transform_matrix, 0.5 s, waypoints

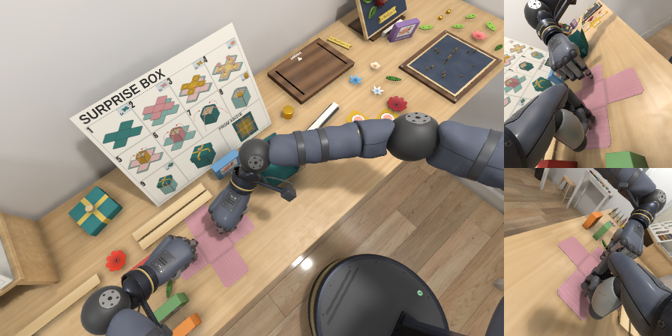R 606 87 14, 0 14 -99, 0 99 14, 0, tips 21 44 80, 17 48 124, 6 44 75, -10 40 66, -22 39 59. L 641 207 13, 0 -14 -99, 0 99 -14, 0, tips 21 -44 80, 18 -45 124, 6 -43 75, -10 -40 66, -23 -39 60. Base. Camera 462 134 653, 29 -30 -91, -80 -59 -6
right matrix: -1.000 0.003 0.004 0.606 0.004 0.990 0.143 0.087 -0.003 0.143 -0.990 0.014; gripper: 0.000; thumb: 0.021 0.044 0.080; index: 0.017 0.048 0.124; middle: 0.006 0.044 0.075; ring: -0.010 0.040 0.066; little: -0.022 0.039 0.059
left matrix: -1.000 0.001 -0.001 0.641 0.001 0.990 -0.143 0.207 0.001 -0.143 -0.990 0.013; gripper: 0.000; thumb: 0.021 -0.044 0.080; index: 0.018 -0.045 0.124; middle: 0.006 -0.043 0.075; ring: -0.010 -0.040 0.066; little: -0.023 -0.039 0.060
base: 0.000 0.000 0.000

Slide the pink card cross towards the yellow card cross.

right matrix: -1.000 0.003 0.002 0.548 0.004 0.990 0.140 0.046 -0.002 0.140 -0.990 0.010; thumb: 0.021 0.045 0.080; index: 0.017 0.048 0.125; middle: 0.006 0.043 0.075
left matrix: -1.000 0.001 0.000 0.574 0.001 0.990 -0.140 0.169 -0.001 -0.140 -0.990 0.012; thumb: 0.021 -0.045 0.081; index: 0.017 -0.049 0.125; middle: 0.006 -0.043 0.074; little: -0.022 -0.038 0.060
